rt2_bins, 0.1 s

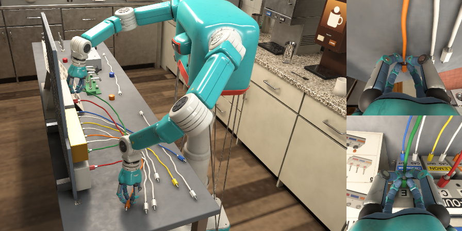R 588 -114 184, 20 6 -98, 48 86 15, 13, tips 0 -11 122, 11 0 122, 0 15 123, -16 0 123. L 372 432 21, 6 24 -97, -88 -44 -16, 12, tips 0 10 122, 10 0 122, 0 -16 123, -16 0 123. Base. Camera 410 1248 881, -18 -83 -52, -98 17 6

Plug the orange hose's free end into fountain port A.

0 128 128 128 128 128 128 189 128 122 130 136 128 130 128 136 130 121 128 130 128 127 142 128 128 124 255 128 131 131 131 128 132 128 124 132 125 128 133 128 128 128
